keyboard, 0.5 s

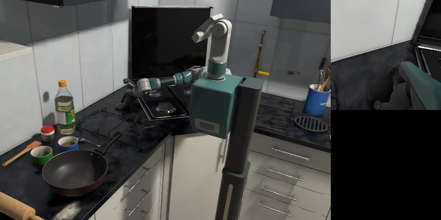R -209 831 1703, -49 87 -10, -21 0 98, 43, tips 17 11 123, 15 93 122, 6 45 63, -10 42 56, -22 41 51. Base. Camera 1751, 2 45 89, 100 -6 0

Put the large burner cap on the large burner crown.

> d26 r48 w1 e5 x15
